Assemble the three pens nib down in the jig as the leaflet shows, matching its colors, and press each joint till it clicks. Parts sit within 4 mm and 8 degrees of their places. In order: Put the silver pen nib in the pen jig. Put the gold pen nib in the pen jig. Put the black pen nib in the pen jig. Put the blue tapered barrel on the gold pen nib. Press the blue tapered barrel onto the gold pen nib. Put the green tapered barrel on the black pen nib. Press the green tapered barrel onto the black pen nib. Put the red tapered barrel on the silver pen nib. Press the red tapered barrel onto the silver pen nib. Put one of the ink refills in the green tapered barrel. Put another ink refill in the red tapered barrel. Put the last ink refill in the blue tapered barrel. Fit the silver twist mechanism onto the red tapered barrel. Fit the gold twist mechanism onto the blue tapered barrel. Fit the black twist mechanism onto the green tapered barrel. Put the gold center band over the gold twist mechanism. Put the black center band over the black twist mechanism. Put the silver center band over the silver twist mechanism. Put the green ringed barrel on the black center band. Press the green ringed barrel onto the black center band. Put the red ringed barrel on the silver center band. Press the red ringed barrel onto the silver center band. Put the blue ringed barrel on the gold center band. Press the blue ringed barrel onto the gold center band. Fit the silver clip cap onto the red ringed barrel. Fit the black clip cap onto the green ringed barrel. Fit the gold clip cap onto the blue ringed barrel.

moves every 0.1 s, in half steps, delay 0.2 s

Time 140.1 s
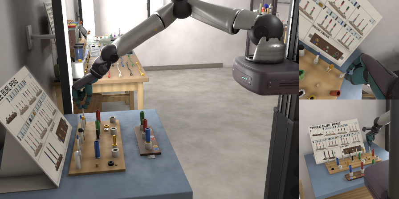C519 R431604548497600499401497486000t515538625i516557626m506543574r490540566l479539559e533510582

Rm500500497r500500497l500500498
Rt501508498i501494498m500500497l501500497
Rm500500497r500500497
hold
Rt500506498m500500497r500501498l500501498
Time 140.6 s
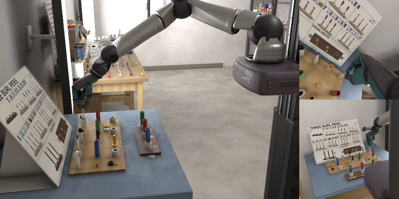C519 R431604548497600499401497486000t515539624i516556625m506544572r490540563l478539558e533510582

hold
hold
R504490500
R504480500
R502462500
R502444500
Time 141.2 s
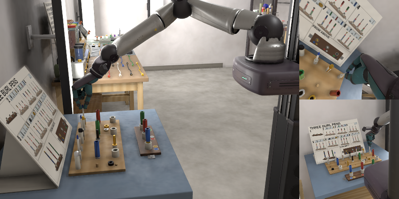C519 R431604548497600499401497486000t515539625i516556626m506544568r490541561l479540555e533510582

R502426498
R508416497
R529414491e530434503
R557418487
R588428478
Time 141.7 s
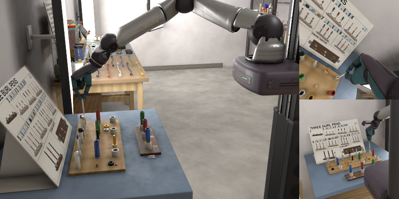C519 R431594548497600499401496486000t515539625i516556626m506544568r490541561l479540555e536505583

R614440472
R630454468
R638464468
R641476465
R643484465
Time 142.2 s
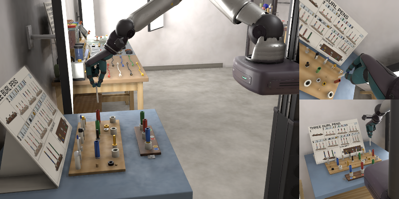C519 R450579543496600499401496486000t515539625i516556626m506544568r490541561l479540555e547485583

R645494463
R643504465
R634516466e553470505
R618526471500500498500e539500537
R584528478
